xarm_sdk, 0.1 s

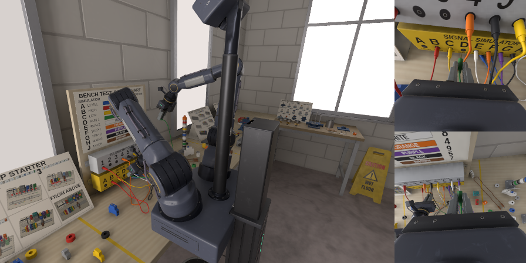R 465 -221 384, 50 0 -87, 0 -100 0, 11. L 502 -4 101, 70 0 -72, 0 -100 0, 11. Base. Camera -274 632 679, 47 -82 -32, -86 -51 4
right.set_servo_cartesian([464.9, -221.5, 384.1, -179.7, -30.0, -0.3])
right.set_gripper_position(82)
left.set_servo_cartesian([501.6, -4.2, 101.4, -179.8, -44.3, 0.0])
left.set_gripper_position(85)
base.move(0.0, 0.0, 0.0)

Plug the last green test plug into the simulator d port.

right.set_servo_cartesian([464.7, -221.4, 384.2, -179.8, -30.0, -0.2])
right.set_gripper_position(0)
left.set_servo_cartesian([513.0, -11.1, 80.6, -179.9, -44.3, 0.0])
left.set_gripper_position(0)
